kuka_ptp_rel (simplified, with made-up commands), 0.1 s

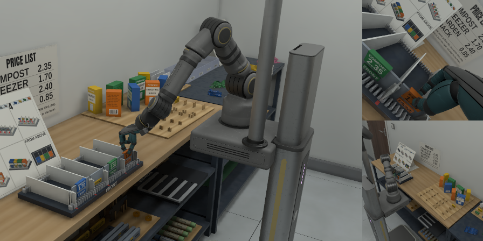R joints -70 33 -6 112 -66 35 121, 335 355 83, 5 0 -100, 100 1 5, 0, tips 13 31 104, 14 46 105, 5 38 54. Torso joints 578. Base. Camera -431 1545 757, 40 -84 -36, -89 -45 6

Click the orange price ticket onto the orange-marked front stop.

PTP_REL {A1 -0.11, A2 0.59, A3 -0.16, A4 -0.19, A5 -0.36, A6 -0.26, A7 0.56}
